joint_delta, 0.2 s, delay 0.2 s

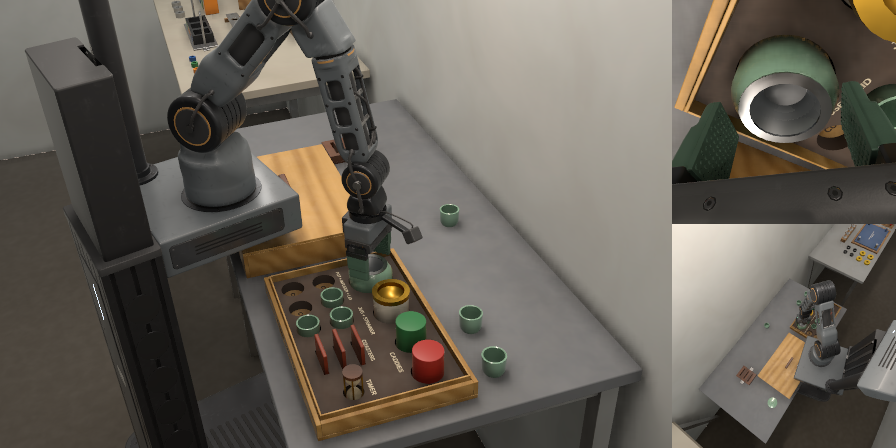R joints 52 34 135 0 12 7, 247 -243 875, 0 1 -100, -86 -51 0, 80. Torso joints 581. Base. Camera -351 -1250 1725, 39 74 -55, 86 -51 -7

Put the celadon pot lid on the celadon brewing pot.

R380428546499524548460 B500500500
